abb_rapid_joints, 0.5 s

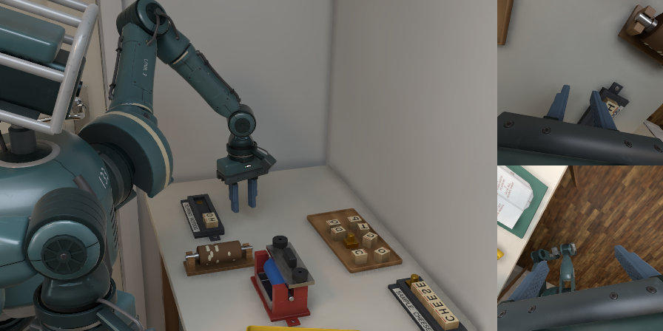R joints 151 58 -127 99 -59 103 -145, 396 -331 331, 0 0 -100, 0 -100 0, 110. L joints 30 137 -84 118 121 -39 -65, 113 570 67, 3 0 -100, -55 -84 -1, 35. Torso joints 337. Base. Camera 744 -711 830, -39 82 -42, 90 43 0
T_ROB_R: MoveAbsJ [151.0,57.8,-127.0,99.2,-58.6,102.7,-145.2], vmax, fine, tool0;
T_ROB_R: g_MoveTo 110.0;
T_ROB_L: MoveAbsJ [29.9,137.4,-83.8,118.2,120.6,-38.7,-64.8], vmax, fine, tool0;
T_ROB_L: g_MoveTo 34.9;
Set_torso [337.0];
Set_base [0.0,0.0,0.0];

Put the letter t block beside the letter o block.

T_ROB_L: MoveAbsJ [14.5,124.5,-61.4,101.5,127.2,-43.8,-30.7], vmax, fine, tool0;
T_ROB_L: g_MoveTo 31.9;
Set_base [-0.1,-0.1,0.0];
